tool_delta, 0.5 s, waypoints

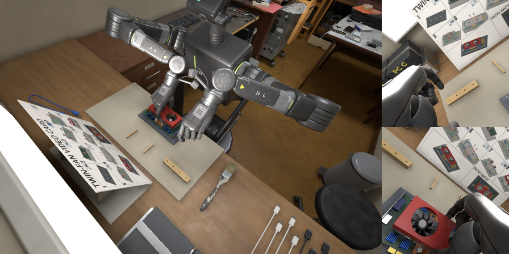R -63 654 543, 0 100 0, -65 0 -76, 38, tips 15 8 125, 13 77 125, 7 45 62, -10 43 56, -22 42 51. L 47 552 371, 0 100 0, 66 0 75, 42, tips 15 -8 118, 15 -86 119, 7 -43 74, -10 -40 66, -21 -39 60. Base. Camera 1531, 7 81 58, 100 -9 0

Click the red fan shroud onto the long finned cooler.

R498500501500500500485t501535493i506465489m500500500r500500500l501499500 L502500500500500500501t500500500i500499500m500500500r500500500l500500500 B500500500
